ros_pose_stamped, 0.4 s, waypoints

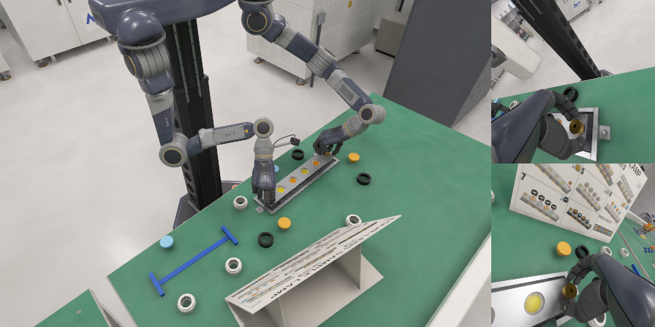R 423 -58 48, -1 0 -100, 75 -67 -1, 35, tips 15 22 125, 24 71 125, 7 72 126, -10 40 65, -21 39 59. L 423 258 48, 0 0 -100, 84 55 0, 35, tips 15 -22 124, 24 -72 125, 6 -72 125, -10 -39 65, -21 -39 59. Base. Camera 891 -544 906, -53 45 -72, 67 75 -3
right_pose: {position: {x: 0.4232, y: -0.0577, z: 0.0484}, orientation: {x: -0.912, y: -0.409, z: 0.002, w: 0.003}}
right_gripper: {position: 0.0346}
right_thumb: {thumb_x: 0.0150, thumb_y: 0.0218, thumb_z: 0.1247}
right_index: {index_x: 0.0241, index_y: 0.0712, index_z: 0.1253}
right_middle: {middle_x: 0.0067, middle_y: 0.0715, middle_z: 0.1257}
right_ring: {ring_x: -0.0099, ring_y: 0.0398, ring_z: 0.0646}
right_little: {little_x: -0.0211, little_y: 0.0386, little_z: 0.0587}
left_pose: {position: {x: 0.4233, y: 0.2582, z: 0.0481}, orientation: {x: 0.475, y: 0.880, z: -0.001, w: 0.000}}
left_gripper: {position: 0.0351}
left_thumb: {thumb_x: 0.0150, thumb_y: -0.0218, thumb_z: 0.1244}
left_index: {index_x: 0.0240, index_y: -0.0719, index_z: 0.1253}
left_middle: {middle_x: 0.0063, middle_y: -0.0720, middle_z: 0.1254}
left_ring: {ring_x: -0.0099, ring_y: -0.0395, ring_z: 0.0647}
left_little: {little_x: -0.0214, little_y: -0.0390, little_z: 0.0590}
base: {forward: 0.0000, left: 0.0000, turn_left: 0.000}

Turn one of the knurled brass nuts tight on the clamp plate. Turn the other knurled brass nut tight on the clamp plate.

right_pose: {position: {x: 0.4221, y: -0.0568, z: 0.0493}, orientation: {x: -0.702, y: -0.713, z: -0.001, w: 0.002}}
right_gripper: {position: 0.0351}
right_thumb: {thumb_x: 0.0152, thumb_y: 0.0212, thumb_z: 0.1247}
right_index: {index_x: 0.0240, index_y: 0.0713, index_z: 0.1253}
right_middle: {middle_x: 0.0067, middle_y: 0.0716, middle_z: 0.1257}
right_ring: {ring_x: -0.0100, ring_y: 0.0398, ring_z: 0.0659}
right_little: {little_x: -0.0214, little_y: 0.0388, little_z: 0.0595}
left_pose: {position: {x: 0.4219, y: 0.2582, z: 0.0486}, orientation: {x: 0.120, y: 0.993, z: 0.000, w: 0.000}}
left_gripper: {position: 0.0350}
left_thumb: {thumb_x: 0.0153, thumb_y: -0.0216, thumb_z: 0.1241}
left_index: {index_x: 0.0239, index_y: -0.0713, index_z: 0.1252}
left_middle: {middle_x: 0.0062, middle_y: -0.0717, middle_z: 0.1248}
left_ring: {ring_x: -0.0099, ring_y: -0.0405, ring_z: 0.0663}
left_little: {little_x: -0.0211, little_y: -0.0390, little_z: 0.0591}
base: {forward: 0.0001, left: 0.0001, turn_left: 0.000}
